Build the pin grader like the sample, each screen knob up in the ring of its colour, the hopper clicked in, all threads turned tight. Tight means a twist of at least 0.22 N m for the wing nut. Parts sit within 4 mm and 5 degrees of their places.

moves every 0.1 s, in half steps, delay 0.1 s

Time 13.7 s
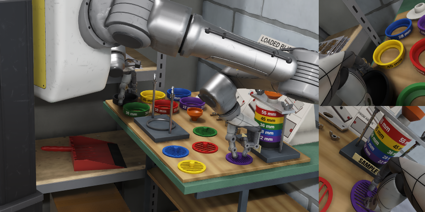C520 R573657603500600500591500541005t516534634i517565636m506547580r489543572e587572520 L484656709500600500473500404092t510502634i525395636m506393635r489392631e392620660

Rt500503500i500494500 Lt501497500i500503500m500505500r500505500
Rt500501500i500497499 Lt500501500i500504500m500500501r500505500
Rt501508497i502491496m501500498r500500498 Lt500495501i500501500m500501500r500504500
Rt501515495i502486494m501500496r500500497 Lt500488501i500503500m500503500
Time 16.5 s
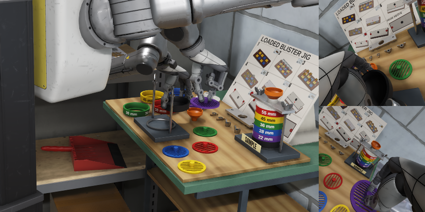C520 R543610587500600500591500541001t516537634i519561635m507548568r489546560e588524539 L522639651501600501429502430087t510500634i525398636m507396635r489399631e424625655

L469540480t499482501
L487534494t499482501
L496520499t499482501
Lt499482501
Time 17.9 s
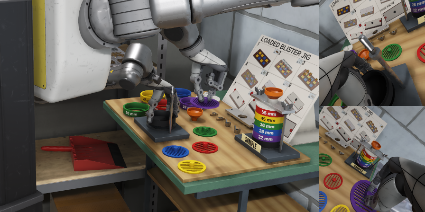C520 R543610587500600500591500541001t516537634i519561635m507548568r489546560e588524539 L516650648500600500428500430087t510500634i525398636m507396635r489399631e416628651

L498508500t499482501
Lt499482501
Lt499482501
Lt499482501
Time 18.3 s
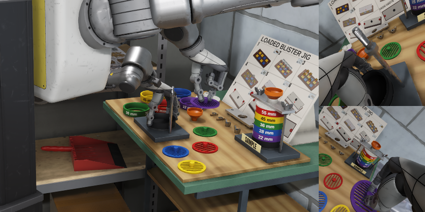C520 R543610587500600500591500541002t516537634i517561635m507548568r489546560e588524539 L516652648500600500429500430087t510500634i525398636m507396635r489399631e416628651

Lt499482500
Lt499490501i499505501m500503500r500502500
L498496500t500499500i500501500m500501500r500501500
L498494500t500501500i500499500m500499500r500499500
hold
L498488498t500500501i500499500m500498500r500498500
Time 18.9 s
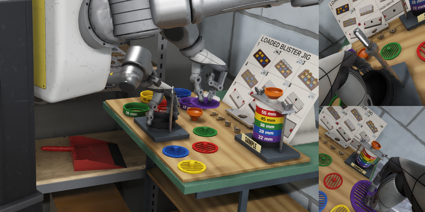C520 R543610587500600500591500541002t516537634i517561635m507548568r489546560e588524539 L516651648500600500428500430091t510503634i525397636m507395635r489399631e416628651

L500472498i500499500r500498500
L508456503500504500500t499504500i500496500m500496500r500495500e522482522
L522446512500514500500t499506499i500493500m500494500r500491500
L542450524502522500500i500494500m500495500r500491500
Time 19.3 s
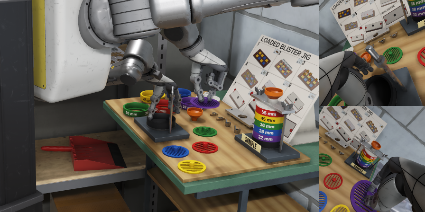C520 R543610587500600500591500541002t516537634i517561635m507548568r489546560e588524539 L518643649500600500425500434099t509506634i525392636m507391635r489393631e420625655

L565464534500528500500m500498500
L573480544500534500500i500499500r500498500
L570492549500536498500
L559498555500536498500
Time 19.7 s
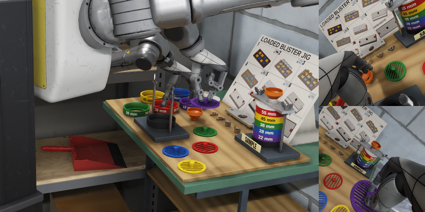C520 R543610587500600500591500541002t516537634i517561635m507548568r489546560e588524539 L532638657499600501413499450104t509509633i525389635m507388635r489387631e428618662

L545500565500536498500
L530502572498534498500
L516504578498534498500
L509504585500536498500
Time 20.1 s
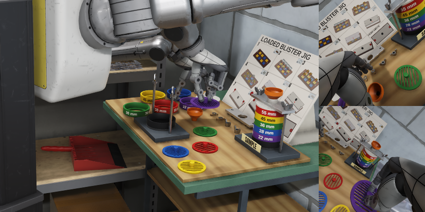C520 R543610587500600500591500541002t516537634i517561635m507548568r489546560e588524539 L541639673499600500402499478104t509509633i525389635m507388635r489387631e431606673

L504504590500536498500
L501506594500534498500
R498498498t502516494 L499508597500530498500
L500514591500524498500
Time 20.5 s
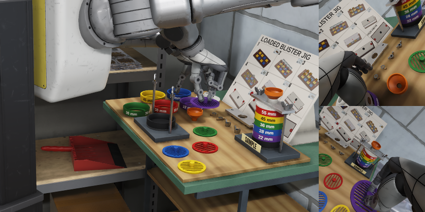C520 R543610587500600500591500541002t516537634i517561635m507548568r489546560e588524539 L543641693499600500400499504104t509509633i525389635m507388635r489387631e432594681

L501518575500514498500
L499522553500506498500
L497524528
L498518510
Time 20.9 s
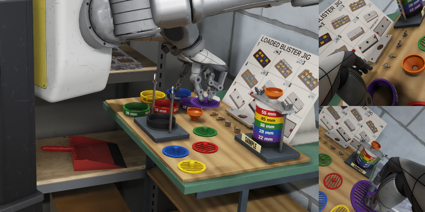C520 R543610587500600500591500541001t516537633i517561635m507548568r489546560e588524539 L543646705500600500401500511104t509509633i525389635m507388635r489387631e435591682

Rt502516495 L498508502
Rt502516495
Rt502516495
Rt502516495 L498498498
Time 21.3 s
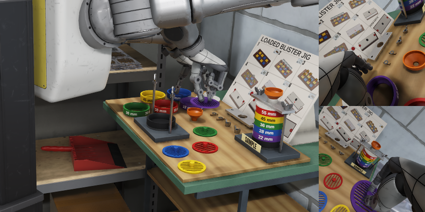C520 R543610587500600500591500541001t516537634i517561635m507548568r489546560e588524539 L543647706501600500401500511104t509509633i525389635m507388635r489387631e436592681

Rt502516495 L498504498
Rt502516495 L499514496
Rt502516495 L499524496
Rt502516494 L499530496
Rt502516494 L498530498
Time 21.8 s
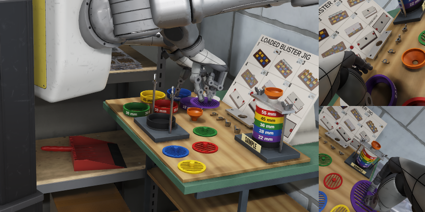C520 R543610587500600500591500541001t516537634i517561635m507548568r489546560e588524539 L543651706500600500401500511104t509509633i525389635m507388635r489387631e437594680

Rt502516494 L498524498
Rt502516495 L496514497
Rt501516495 L496504497
Rt501516495
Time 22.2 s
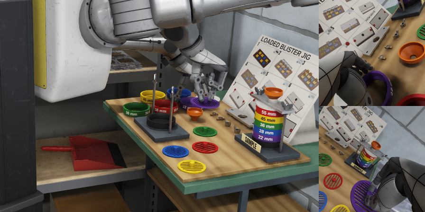C520 R543610587500600500591500541001t516537633i517561635m507548568r489546560e588524539 L543656705500600500401500511104t509509633i525389635m507388635r489387631e437595679

Rt501516495
Rt501516495
Rt501516495 Lt501496500i499503500m500503500r500503500
Rt501516494 Lt501494500i499505500m500505500r500505500
Rt501516494 Lt501494500i500505500r500505500
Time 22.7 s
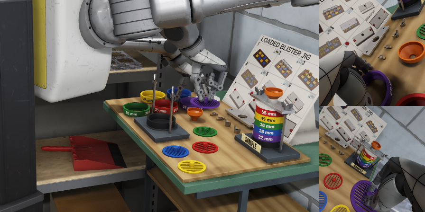C520 R543610587500600500591500541001t516537634i517561635m507548568r489546560e588524539 L543656705500600500401500511102t509508633i525389635m507389635r489388631e437595679

Rt501516494 Lt501495500i500505500m500505500r500505500
Rt501516495 Lt501494500i500505500m500505500r500505500
Rt501516495 Lt500498500i500505500m500501500r500505500
Rt501516495 Lt500497501i500501500r500506500
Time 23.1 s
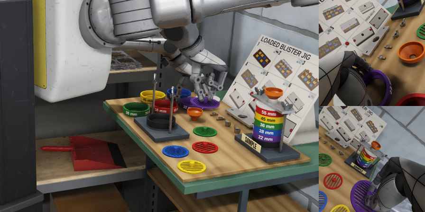C520 R543610587500600500591500541001t516537633i517561635m507548568r489546560e588524539 L543656705500600500401500511090t510502633i525397635m507394635r489395631e437595679

Rt501516495 Lt500489501i500505501m500503500
Rt501516494 Lt501478501i499509501m500506500
Rt501516494 Lt502471499i499514501m500508500r500504501
Rt501516494 L498490498t501472499m500508500
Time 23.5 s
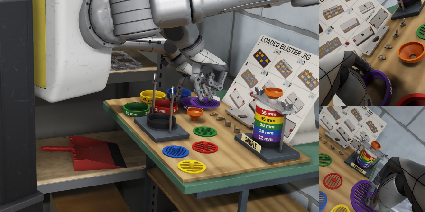C520 R543610587500600500591500541001t516537634i517561635m507548568r489546560e588524539 L543656705500600500401500511088t510500634i525398635m507394635r489398631e437595679

Rt501516495 L498474498t501473499i499514501m500509500
Rt501516495 L499452496t501473499i499515501
Rt501516495 L498434489t501473499r500504500e496470520
Rt501516495 L501424474t501473499
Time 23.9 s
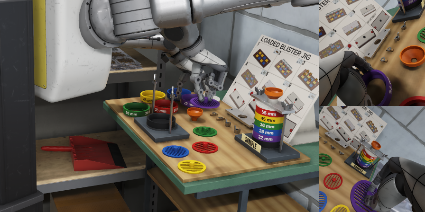C520 R543610587500600500591500541001t516537634i517561635m507548568r489546560e588524539 L543649705501600500401501511087t511499634i525398635m507394635r489398632e435592681

Rt501516494 L503424448t501473499
Rt501516494 L506436424t501473499
Rt501516494 L507460408t501473499r500505500
Rt500516495 L506482397t501473499
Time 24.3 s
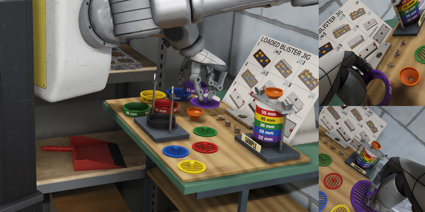C520 R543610587500600500591500541001t516537633i517561635m507548568r489546560e588524539 L544635692501600501401501511087t511499634i525398635m507394635r489398631e433590683

Rt500516495 L501494394t500473499
Rt500516495 L484498396t500473499
Rt500516495 L463498402t500473499
Rt500516494 L440500414498502502500t500473499
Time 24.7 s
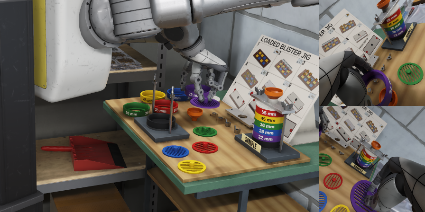C520 R543610587500600500591501541001t516537634i517561635m507548568r489546560e588524539 L543634670501600501401501511087t511499634i525398635m507394635r489398631e430597680

Rt500516494 L424500427t500473499
Rt500516494 L414502438t500473499r501505500
Rt500516495 L411508443t500473499
Rt500516495 L419518451t500473499
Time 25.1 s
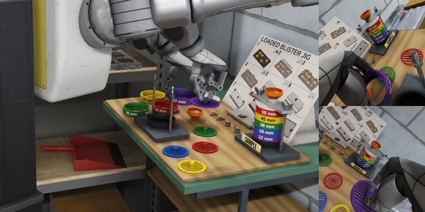C520 R543610587500600500591500541001t516537633i517561635m507548568r489546560e588524539 L527634655501600500401501511087t510499634i525398635m507394635r489398631e416603678

Rt500516495 L438530462t500473499
Rt500516495 L460534476t500473499
Rt500516494 L480534488t500473499
Rt500516494 L493526495t500473499
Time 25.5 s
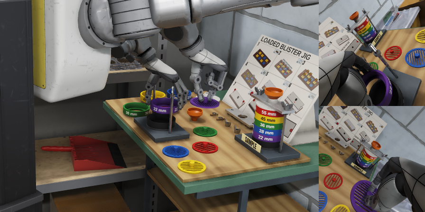C520 R543610587500600500591500541001t516537634i517561635m507548568r489546560e588524539 L515640648500600500401500512087t510499634i525398635m507394635r489398631e407608675

Rt500516494 L498512498t500473499
Rt500516495 Lt500473499
Rt500516495 Lt500473499
Rt500516495 Lt500473499
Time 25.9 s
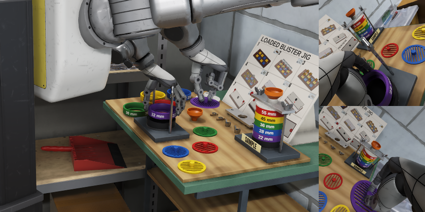C520 R543610587500600500591500541001t516537633i517561635m507548568r489546560e588524539 L515643647500600500401500512087t510499634i525398635m507394635r489398631e407609674

Rt500516494 L498498500t500473499
Rt500516494 L496502499t500473499
Rt500516494 L494508499t500473499
Rt500516495 L494512499t500473499i498515501
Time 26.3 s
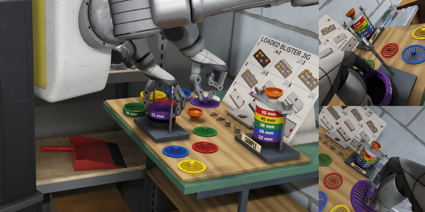C520 R543610587500600500591500541001t516537633i517561635m507548568r489546560e588524539 L514643647500600500401500512087t510499634i525398635m507394635r489398631e406609674

Rt499516495 L498512498t500473499
Rt499516495 L498510498t500473499
Rt499516494 L498508500t500473499
Rt499516494 Lt500473499
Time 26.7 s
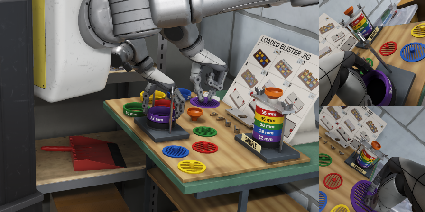C520 R543610587500600500591500541001t516537634i517561635m507548568r489546560e588524539 L514646647500600500401500512087t510499634i525398635m507394635r489398631e405610673

Rt499516494 L498500498t500473499
Rt499516495 Lt500473499
Rt499516495 Lt500473499
Rt499516495 Lt499485501i499508501m500505501r500503500
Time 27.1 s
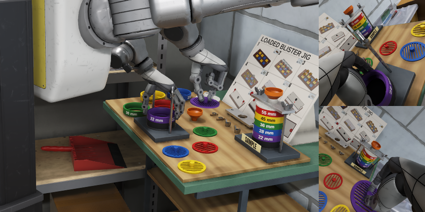C520 R543610587500600500591500541001t516537633i517561635m507548568r489546560e588524539 L514646647500600500401500512087t510499634i525398635m507394635r489398631e405610673

Rt499516494 L498496498t500499500i500501500m500501500r500501500
Rt499516494 Lt500501500i500499500m500499500r500499500
Rt499516494 L498496500
Rt499516495 L498488500t500499500i500499500m500499500r500498500
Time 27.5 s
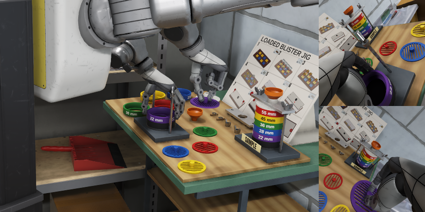C520 R543610587500600500591500541001t516537633i517561635m507548568r489546560e588524539 L514646647500600500401500512090t510501633i525397635m507394635r489398631e405610673

Rt499516495 L498472500t500500501i500499500m500498500
R495496505t499516495 L497454506502496500500t499504500i500495500m500495500r500495500
R489490518t499516494 L497438516500490500500t499509499i500493500m500495500r500491500
R481484535t499516494 L492434535500484500500t499507499i500494500m500496500
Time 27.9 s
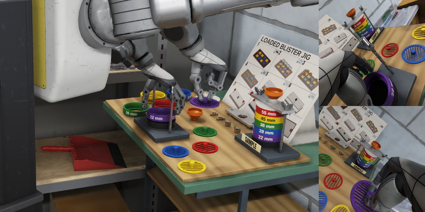C520 R543609588500600500591500541001t516537634i517561635m507548568r489546560e587524541 L514639648500600500400500510096t510504634i525393635m507390635r489394631e406607676

R474480552t499516494 L485444562500476500500
R465480567t499516494 L479462584500470500500
R459480580t499516495 L477484595500466500500m500501500
R458480588t499516495 L477500595500464500500
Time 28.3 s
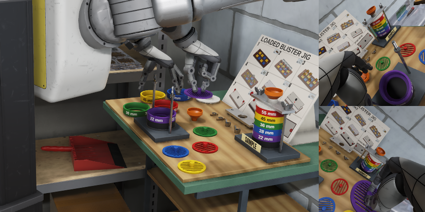C520 R537605601500600499591500541001t516537633i517561635m507548568r489546560e583523556 L511629663500600500400500490104t509510633i525389635m507387635r489388631e401601679

R457478590t499516495 L479510592502464500500
R458478588502498500500t499516494 L484514589502464500500
R458480588t498516494 L491514586502464500500
R457486590t498516494 L501514584502466500500
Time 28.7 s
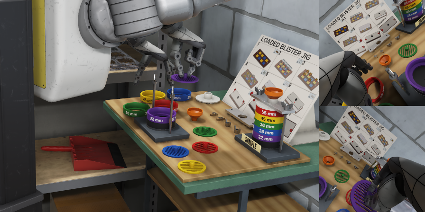C520 R528601621500600499591500541001t516537633i517561635m507548568r489546560e573522573 L507631684500600499407500464104t509510633i525389635m507388635r489388631e398601679

R457498590t498516494 L514516582502466500500
R460518584t498516495 L530516583502464498500
R466542575t498516495 L545514579502464498500
R473566560t498516495 L555516577502464500500
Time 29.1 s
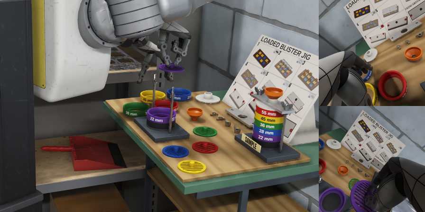C520 R519603641500600499591501541001t516537633i517561635m507548568r489546560e563527588 L511635703500600499420500440104t509510633i525389635m507388635r489388631e406603678

R483584538t498516494 L563516577504466501500
R491594519t498516494 L566516575504470501500e594488499
R497598506t498516494 L564518571504474501500e592482498
R498592498t498516494 L557520565504480499500
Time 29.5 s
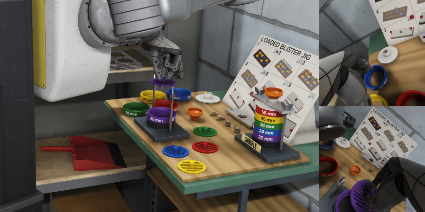C520 R515621649500600499591501541001t516537633i517561635m507548568r489546560e557540595 L524639720499600499436499423104t509510633i525389635m507388635r489388631e425601678

R501578494t498516495 L547524553
R501558494t498516495 L534526539502498498500
R499542496t498516495 L519526520
R499524496t498516494 L508520503
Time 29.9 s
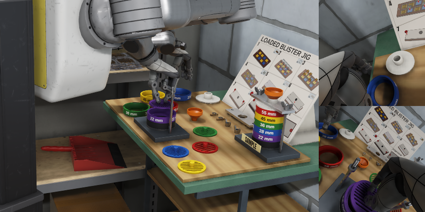C520 R515637649500600500591500541001t516537633i517561635m507548568r489546560e556549596 L533645731500600499442499419104t509510633i525389635m507388635r489388631e436599677

R499510496t498516494
Rt498516494 L501500494
Rt498516494
Rt498516494
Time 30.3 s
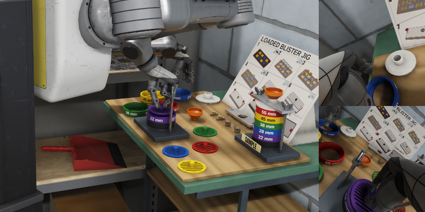C520 R515640649500600500591500541001t516537633i517561635m507548568r489546560e555550596 L533647732500600500442500419104t509510633i525389635m507388635r489388631e436599676

Rt498516495
Rt497516495
R503498494t497516495 L501498496
Rt497516494 L501498494
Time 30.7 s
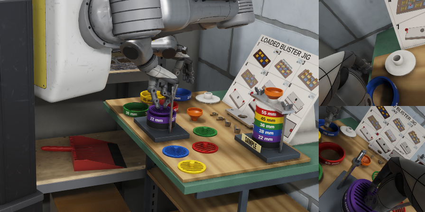C520 R515640649500600500591500541001t516537633i517561635m507548568r489546560e556550596 L534647732500600500442500419104t509510633i525389635m507388635r489388631e437599676

Rt497516494
Rt497516494
Rt497516494
Rt497516494 L500498498
R500500498t497516494 L500508498
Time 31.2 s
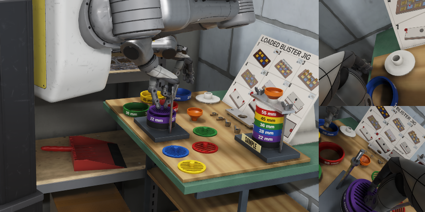C520 R515640649500600500591500541001t516537633i517561635m507548568r489546560e556550596 L534647731500600500442500419104t509510633i525389635m507388635r489388631e437600676

R502502498500500498500t497516495 L499518496
R500510498t497516495 L497528495
R500516498t497516495 L498530498
R500518498t497516494 L498526498
